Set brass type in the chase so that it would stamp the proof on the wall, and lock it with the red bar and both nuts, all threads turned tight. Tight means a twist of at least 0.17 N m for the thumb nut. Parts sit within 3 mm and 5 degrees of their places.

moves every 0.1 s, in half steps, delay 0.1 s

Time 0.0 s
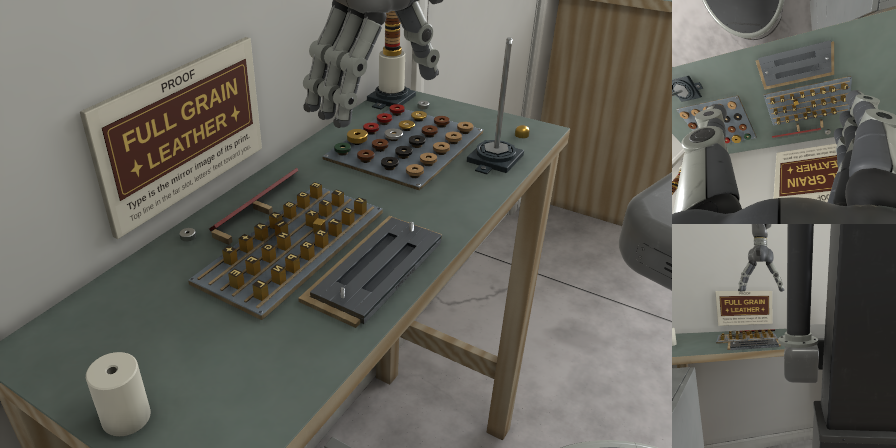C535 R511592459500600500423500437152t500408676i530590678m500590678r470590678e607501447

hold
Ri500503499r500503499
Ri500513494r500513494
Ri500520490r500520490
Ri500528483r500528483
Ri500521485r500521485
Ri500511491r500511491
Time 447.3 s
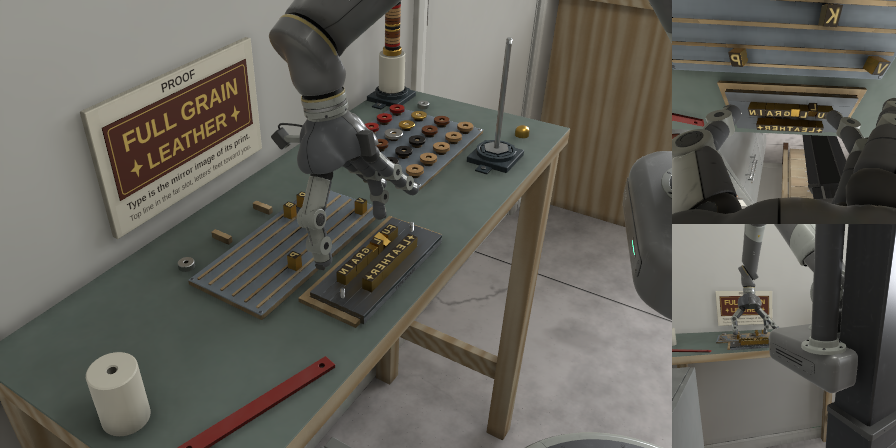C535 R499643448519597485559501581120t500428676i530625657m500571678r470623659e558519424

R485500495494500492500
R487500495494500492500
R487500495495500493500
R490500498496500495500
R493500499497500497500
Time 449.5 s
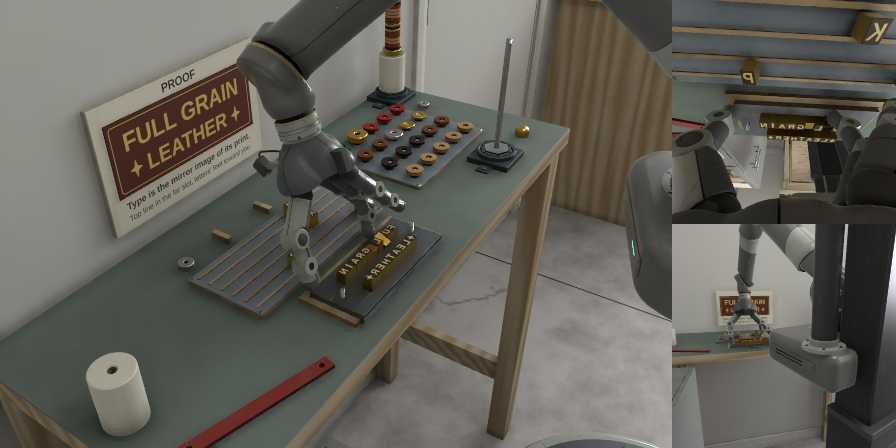C535 R496650446527594479558502581120t500428676i530625657m500571678r470623659e549526425

hold
R507500495502502504500
R508496494506502508500
R509492492510502513500
R511492491511504517500
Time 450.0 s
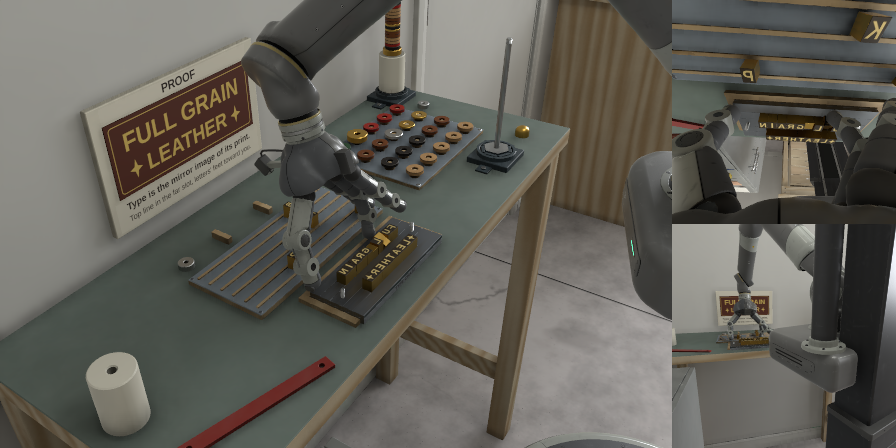C535 R496649445522596483558501582120t500427676i530625657m500571678r470623659e554523422

R513492490513504521500
R517492489516502522500m500498501
R519490488516502523500
R516492487515504524500
R516496487514504522500
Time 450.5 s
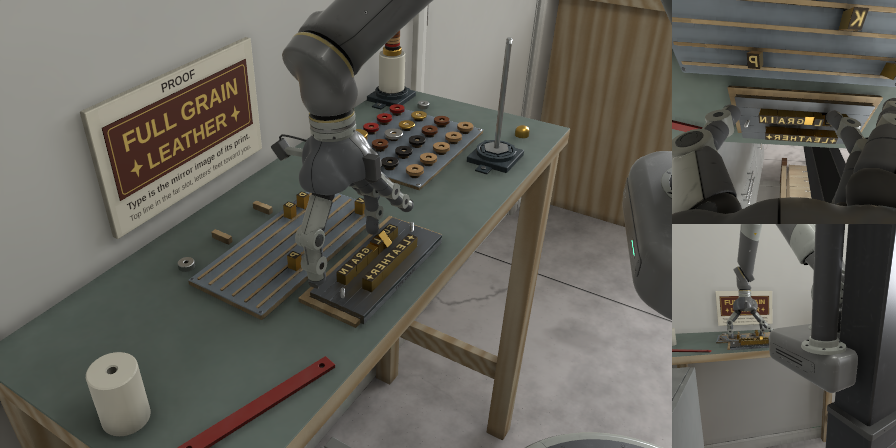C535 R499646444502600497557501582120t500427676i530625657m500571678r470623659e569512417

R517498489516504522500
R517498489514504522500
R517500489514502522500
R516502491512502519500m500497501
R513502490509502516500
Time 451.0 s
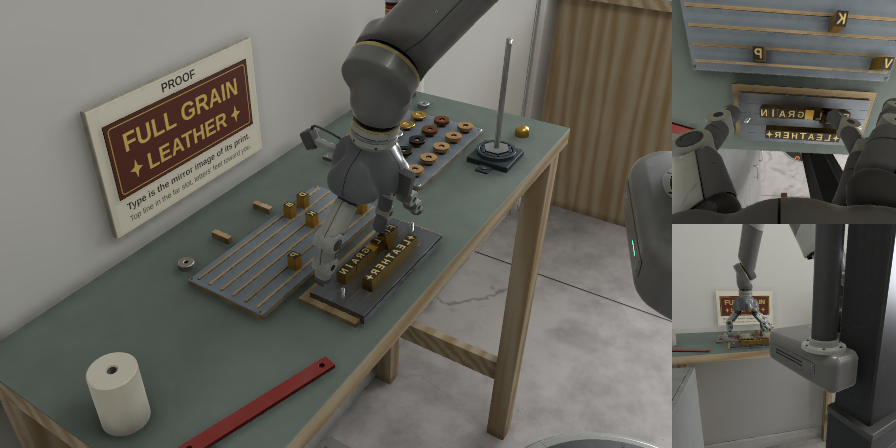C535 R502645442482598512557500582121t500427676i530625657m500571678r470623659e581507411

R508502492505502513500
R507504495502502510500
R505504496
R507504495
Rm500497500
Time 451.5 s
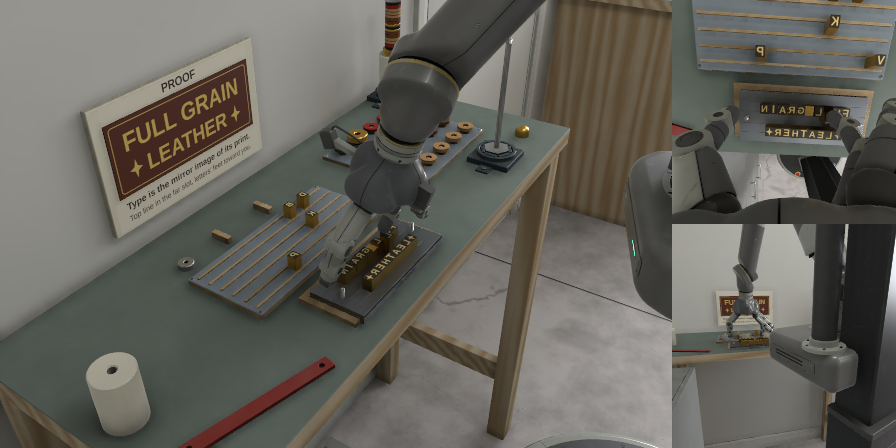C535 R503644440474595517557501582120t500427676i530625657m500571678r470623659e585506409

hold
R502504499
R502504499498500501500
hold
hold
Rm500498501
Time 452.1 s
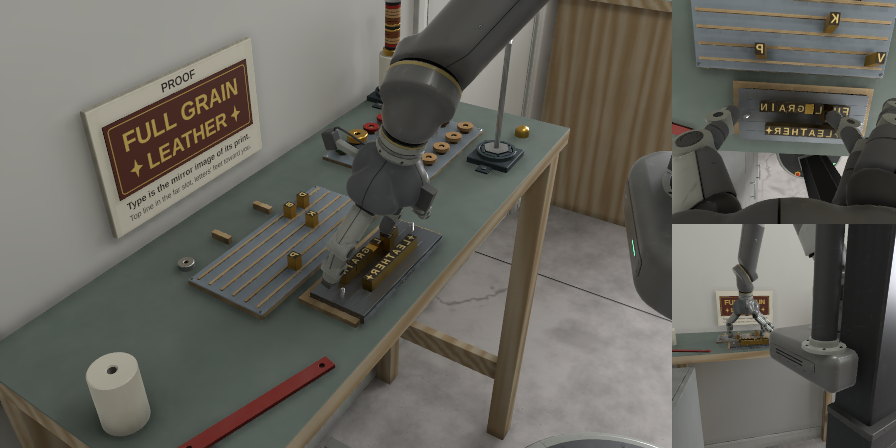C535 R504644440475595517557500582120t500427676i530625657m500570678r470623659e585506409

hold
hold
R500502500
hold
R500500500m500498501
hold
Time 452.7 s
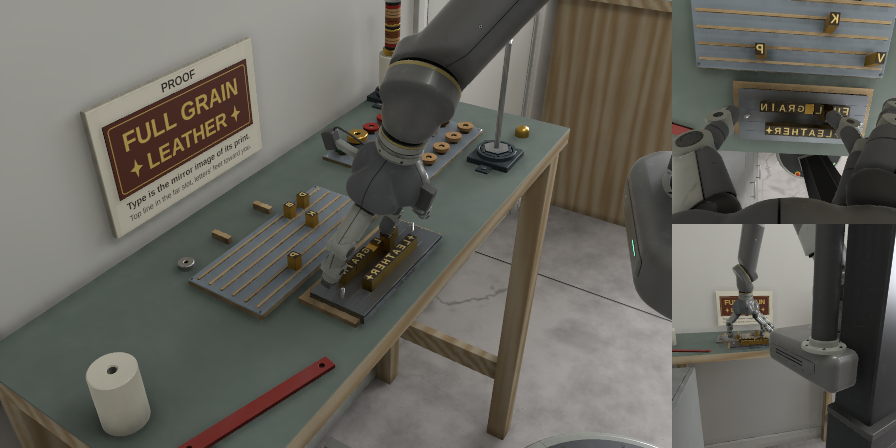C535 R504644440475595517558501582120t500427676i530625657m500570678r470623659e585506409

R500498500
R500498500
R498494501m500499500
R498492501m500501500
R500494500
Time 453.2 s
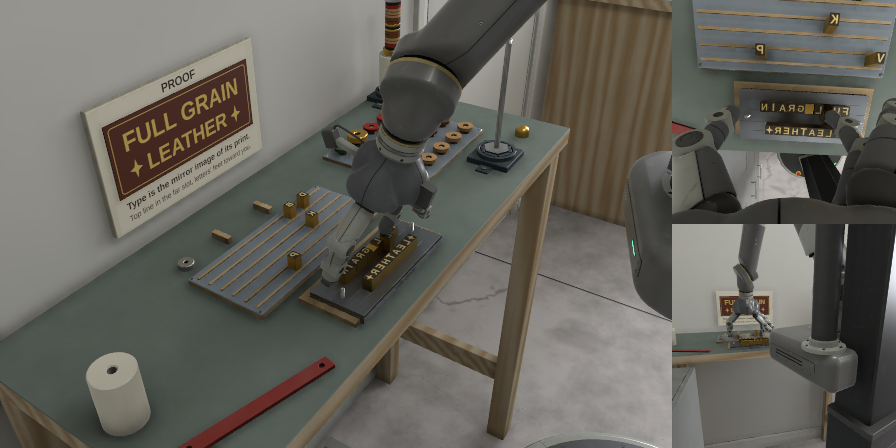C535 R504643440474595516558501582118t500427676i530625657m500569679r470623659e586505410

Rm500502499
hold
hold
R502500504t500505500m500496500r500502498
R506498508498500496500t500513500m500488500
R508496514495500493500t500512500m500487500
